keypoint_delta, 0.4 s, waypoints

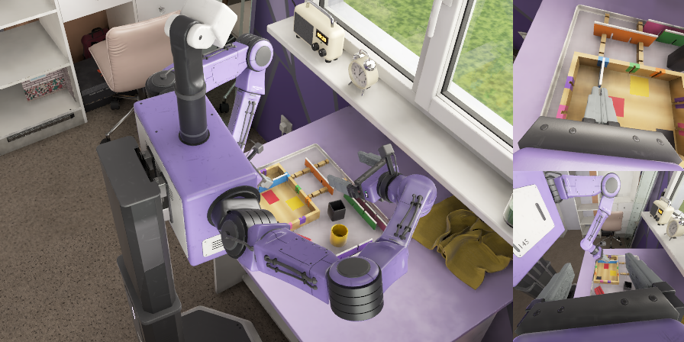R 233 1091 1029, -58 37 73, 75 -11 65, 94. L 52 1490 1344, 57 74 35, 52 0 -86, 3. Base. Camera 2276, 1 73 68, 100 -1 0

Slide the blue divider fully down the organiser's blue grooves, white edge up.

R500500500 L500500500507500488493500512 B500500500
